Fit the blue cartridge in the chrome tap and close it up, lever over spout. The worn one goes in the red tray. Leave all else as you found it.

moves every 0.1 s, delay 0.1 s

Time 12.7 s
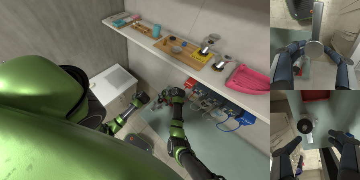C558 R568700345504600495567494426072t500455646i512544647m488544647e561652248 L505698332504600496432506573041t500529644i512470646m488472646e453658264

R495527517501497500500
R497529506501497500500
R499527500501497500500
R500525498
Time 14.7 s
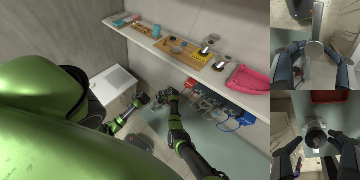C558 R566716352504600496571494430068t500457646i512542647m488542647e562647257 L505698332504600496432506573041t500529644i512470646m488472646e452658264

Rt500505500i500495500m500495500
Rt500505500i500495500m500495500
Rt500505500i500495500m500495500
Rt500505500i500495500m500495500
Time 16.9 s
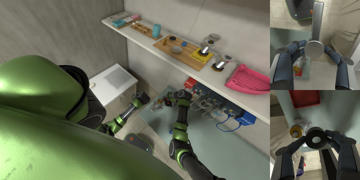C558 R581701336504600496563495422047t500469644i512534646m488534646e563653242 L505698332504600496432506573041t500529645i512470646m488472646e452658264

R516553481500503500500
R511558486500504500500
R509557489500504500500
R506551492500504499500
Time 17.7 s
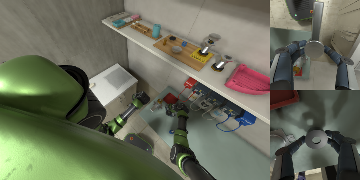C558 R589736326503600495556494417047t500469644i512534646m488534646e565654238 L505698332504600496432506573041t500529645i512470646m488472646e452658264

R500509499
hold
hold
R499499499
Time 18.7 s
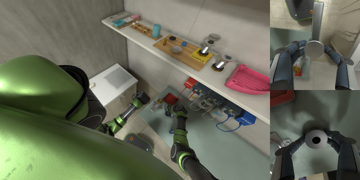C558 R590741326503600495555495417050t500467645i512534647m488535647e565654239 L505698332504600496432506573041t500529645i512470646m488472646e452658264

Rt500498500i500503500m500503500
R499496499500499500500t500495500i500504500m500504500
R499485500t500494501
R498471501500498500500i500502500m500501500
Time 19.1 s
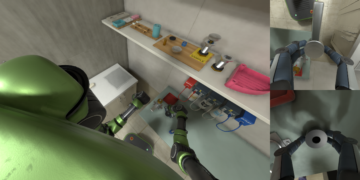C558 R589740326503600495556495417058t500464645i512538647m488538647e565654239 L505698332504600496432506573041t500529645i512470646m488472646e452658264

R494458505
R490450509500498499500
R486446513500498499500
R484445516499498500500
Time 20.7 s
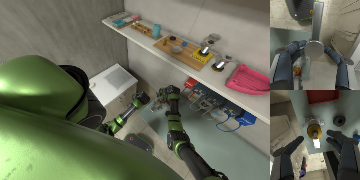C558 R566709351505600494563492423062t500460646i512539647m488539647e561648255 L505698332504600496432506573041t500529645i512470646m488472646e452658264

R500517499
R500509499
R500503499
hold
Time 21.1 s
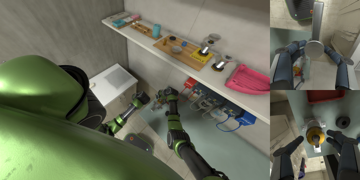C558 R566716351505600494564492424062t500460646i512539647m488539647e561647256 L505698332504600496432506573041t500529645i512470646m488472646e452658264

hold
hold
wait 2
R501499498
hold
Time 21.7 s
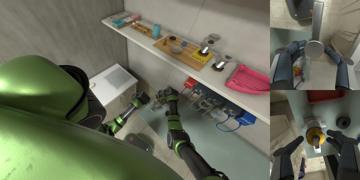C558 R566716351505600494564492423062t500460646i512539647m488539647e561648256 L505698332504600496432506573041t500529645i512470646m488472646e452658264

hold
hold
Rt500504500i500496500m500496500
Rt500505500i500495500m500495500
Rt500505500i500495500m500495500
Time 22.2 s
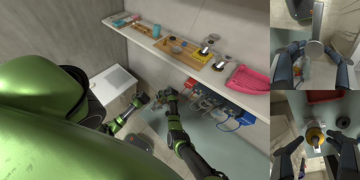C558 R566716351505600494564492423059t500461646i512538647m488538647e561648256 L505698332504600496432506573041t500529645i512470646m488472646e452658264

Rt500505500i500495500m500495500
Rt500505500i500495500m500495500
Rt500505500i500495500m500495500
Rt500505500i500495500m500495500 Lt500476493m500521493
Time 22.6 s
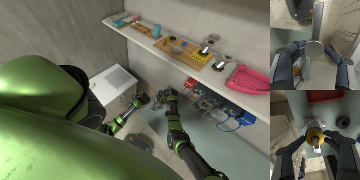C558 R566716351505600494564492423047t500467646i512532647m488532647e561648256 L505698332504600496432506573041t500529645i512470646m488472646e452658264

Rt500505500i500495500m500495500
Rt500500499i500495500m500494500
Rt500502500i500499500m500499500
Rt500516495i500489497m500489497
Rt500530489i500479493m500479493
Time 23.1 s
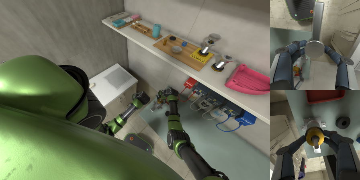C558 R566716351505600494564492423042t500469646i512528647m488529647e561648256 L505698332504600496432506573041t500530645i512471646m488473646e452658264

R500499499500498500500t500538482i500472489m500471489
R500498498501494500500t500536483
R500498498501487500500i500471489m500471489
R500498498500477500500
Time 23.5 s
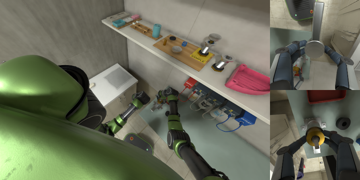C558 R566716351505600495567493426038t500472644i512527646m488527646e561648256 L505698331504600496432506573041t500530645i512471646m488473646e452658264

R500498497500466500500
R500498497500454501500
R500498497500445501500
R500497497500440501500
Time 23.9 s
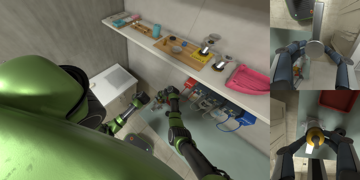C558 R566716351507600497592492462038t500472644i512527646m488527646e563645260 L505698331504600496432506573041t500530645i512471646m488473646e452658264

R501497497500438500500
R501497497499438500500
R501497497499438500500
R501497497499438500500
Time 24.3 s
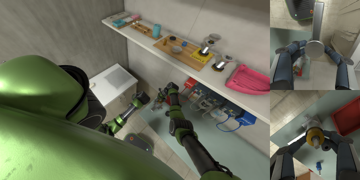C558 R566716351507600504589492545038t500472644i512527646m488527646e565635274 L505698331504600496432506573041t500530645i512471646m488473646e452658264

R502497497499438500500
R502497497499438500500
R502496498499438500500
R502496498499438500500
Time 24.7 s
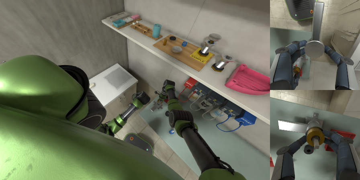C558 R566716350502600507533492594038t500472644i512527646m488527646e562627283 L505698331504600496432506573041t500530645i512471646m488473646e452658264

R502496498500438500500
R502496498500438499500
R502496499500439499500
R502496499500439499500
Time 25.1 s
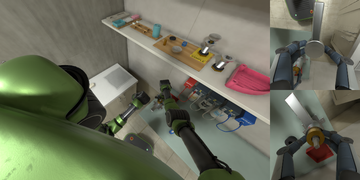C558 R567716350496600507457492590038t500472644i512527646m488527646e557630280 L505698331504600496432506573041t500530645i512471646m488473646e452658264

R502496500500439499500
R502496500500438499500
R501496500500438499500
R501496500501438500500
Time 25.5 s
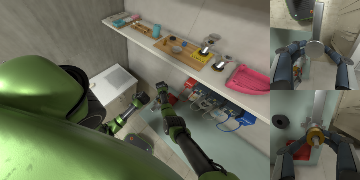C558 R567716351493600502407493535038t500472644i512527646m488527646e554638271 L505698332504600496432506573041t500530645i512471646m488473646e452658264

R501496500501439500500
R501496500501439500500
R500495500501439499500
R500495500501439500500
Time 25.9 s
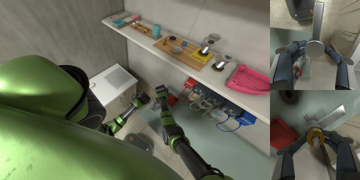C558 R567716351492600497405492469038t500472644i512527646m488527646e554644262 L505698332504600496432506573041t500530645i512471646m488473646e452658264

R500495500501443500500
R500495499501461500500
R500495499501480499500
hold
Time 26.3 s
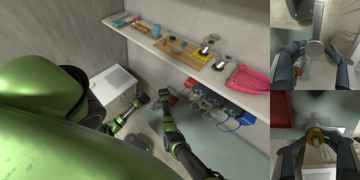C558 R567716351496600494442493419038t500472644i512527646m488527646e555649254 L505698331504600496432506573041t500530645i512471646m488473646e452658264

hold
hold
R500496499t500527490i500478493m500477493
R501497499500502500500t500509497i500492498m500492498
R501497499500503500500t500499500i500501500m500501500
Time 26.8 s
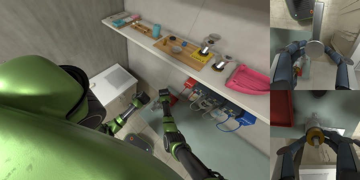C558 R567716351496600494443493418038t500472644i512527646m488528647e556649254 L505698331504600496432506573041t500530645i512471646m488473646e452658264

R500497499500507500500t500498500i500502500m500502500
R500498498500525500500t500497500i500502500m500502500
R500500497500545501500t500496500i500502500m500502500
R501501497500559500500i500502500
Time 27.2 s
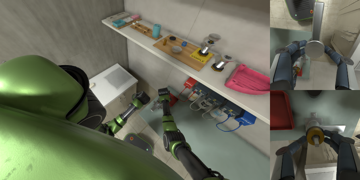C558 R567715351495600495428493431044t500469644i512530647m488531647e555648256 L505698332504600496432506573041t500530645i512471646m488473646e452658264

R501501498500564500500
R500499498500566499500i500502500m500502500
R500499498499566499500t500499501
R500499498499566499500
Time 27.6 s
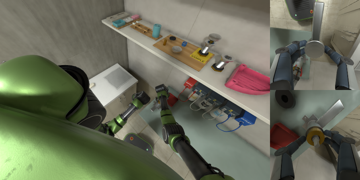C558 R567715351492600501400492503048t500467644i512532647m488533647e554643264 L505698332504600496432506573041t500530645i512471646m488473646e452658264

R500499498499565500500t500499501
R500499497500565500500
R500498497500565500500
R500498497500566500500
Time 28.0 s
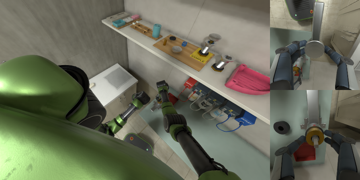C558 R567716351495600506434492575050t500466645i512533647m488533647e556634277 L505698332504600496432506573041t500530645i512471646m488473646e452658264

R500498498499566500500
R500499498499566500500
R500499498499565500500
R500499498500565500500
